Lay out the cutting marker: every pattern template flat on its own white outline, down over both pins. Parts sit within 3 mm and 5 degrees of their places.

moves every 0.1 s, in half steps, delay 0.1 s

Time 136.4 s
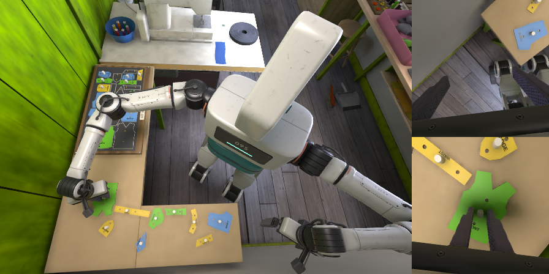C566 R407743277500600500406500466026e428667349 L584699241500600500414500551128e659638246

hold
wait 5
R500500500500500500496
R500498500
R500494500
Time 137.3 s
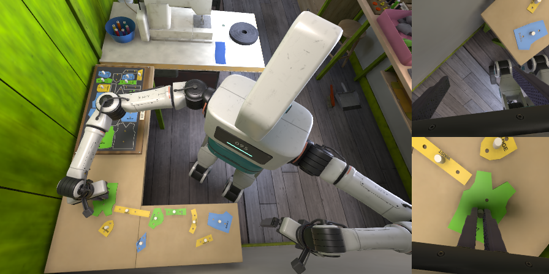C566 R407743277500600500406500466013e428667349 L584699241500600500414500551128e659638246

R500480500
R500460503500498500500
R500448510500490500500
R501446517500478500500
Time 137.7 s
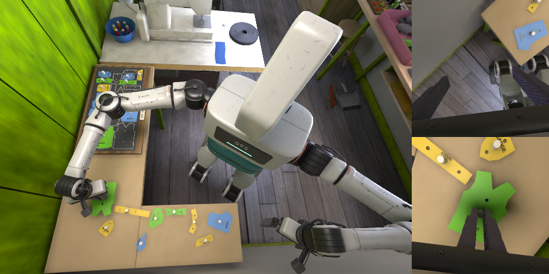C566 R407739277500600500406500465012e428665349 L584699241500600500414500551128e659638246

R501458530500464500500
R502472540500452500500
R502486550502442499500
R503494554502436499500
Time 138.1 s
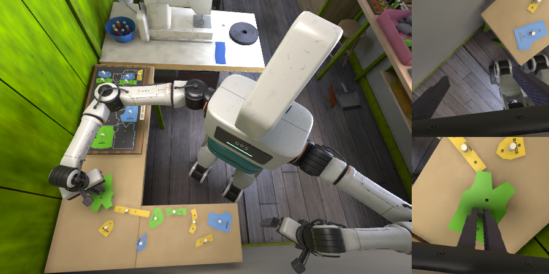C566 R407729285499600499422499438012e427662359 L584699241500600500414500551128e659638246

R505500556500432500500
R505502556500430500500
R505500556502432499500
R506500557502432499500
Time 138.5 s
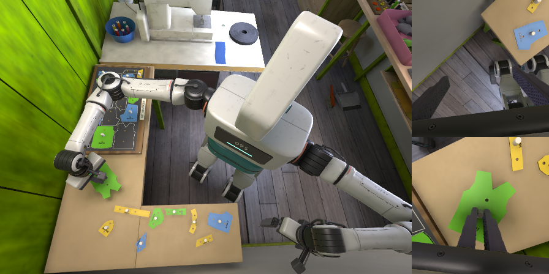C566 R408729296499600499457499410012e427662369 L584699241500600500414500551128e659638246

R506500557500430500500
R506500557500430500500
R507498556502432499500
R507500556502432499500
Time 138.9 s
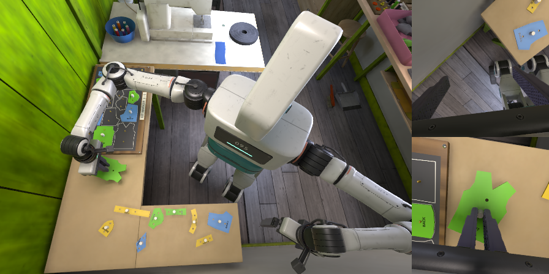C566 R409729308500600499509500400012e429662381 L584699241500600500414500551128e659638246

R507500556500432500500
R510500556500432500500
R510500556502432499500
R509500555502430499500
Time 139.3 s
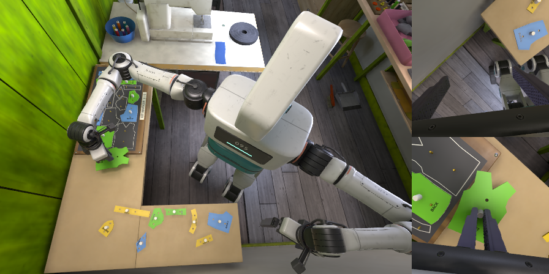C566 R411729321500600500557500418012e433661393 L584699241500600500414500551128e659638246

R510500556500430500500
R512498555500432500500
R512498555502432499500e531502547 Le500500500
R512500555502430499500
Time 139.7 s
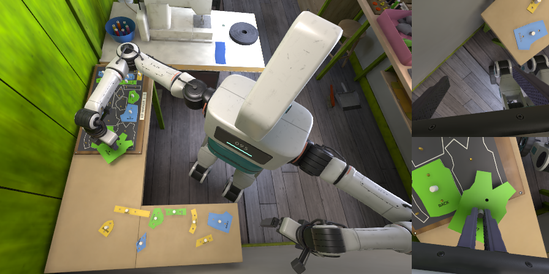C566 R413729333500600500591500458012e439659404 L584699241500600500414500551128e659638246

R512502552499434498500
R512504549502440499500
R510506541502448499500
R508512532500458500500
